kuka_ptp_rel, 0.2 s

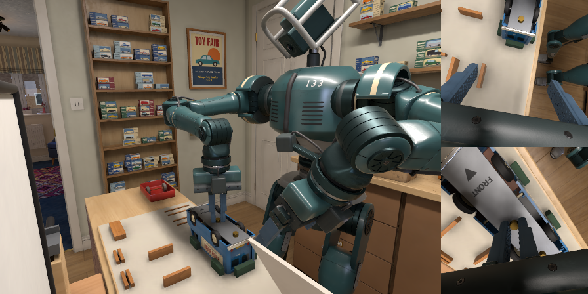R joints 84 16 -94 96 -96 85 -157, 421 -5 97, 0 1 -100, -84 54 0, 13. L joints 64 59 -61 99 -71 81 -62, 447 211 163, -7 -56 -82, -99 13 0, 100. Torso joints 450. Base. Camera 773 432 390, -63 -75 -21, -76 64 -2

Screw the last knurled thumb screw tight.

R: PTP_REL {A1 -0.39, A2 0.27, A3 0.45, A4 0.33, A5 -0.39, A6 0.27, A7 12.63}
R: GRIP(0.4)
